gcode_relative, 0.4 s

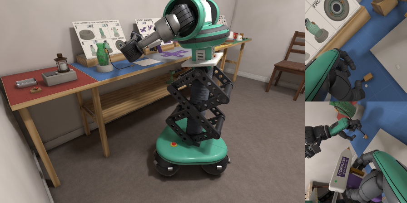R 427 -247 888, -72 69 -5, 63 63 -45, 49, tips 14 15 125, 24 79 126, 7 79 126, -10 41 62, -21 39 56. L 548 -42 804, 3 2 -100, -90 44 -1, 15, tips 18 -26 107, 17 -68 108, 6 -43 74, -10 -40 66, -21 -39 59. Base. Camera -222 1031 1151, 42 -77 -49, -88 -47 0

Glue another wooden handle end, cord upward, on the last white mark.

T1 G91 G1 X0.0 Y0.0 Z0.0 A0.0 B0.0 C0.0 S33.7
T2 G91 G1 X0.4 Y-3.5 Z-3.3 A-0.6 B0.8 C0.4 S14.7
